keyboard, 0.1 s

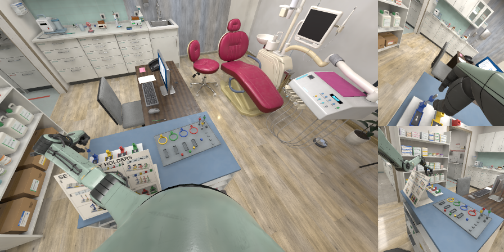R -630 696 415, -2 100 4, -26 -5 96, 14, tips 19 33 149, 20 79 150, 8 52 87, -13 49 78. Base. Camera 871, 0 77 64, 100 0 0

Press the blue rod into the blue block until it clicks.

> d1 f2 s5 x1 middle 0 -1 2
